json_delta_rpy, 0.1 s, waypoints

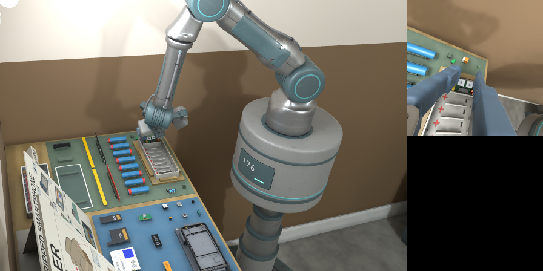R 299 -355 53, -43 -55 -72, -89 40 23, 30. Base. Camera 1198 658 958, -63 -55 -55, -71 69 13

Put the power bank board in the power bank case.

{"arm": {"position": {"x": 0.5, "y": 0.2, "z": -3.2}, "rotation": {"roll": 0.0, "pitch": -0.1, "yaw": 0.0}, "grip": 0.32}}
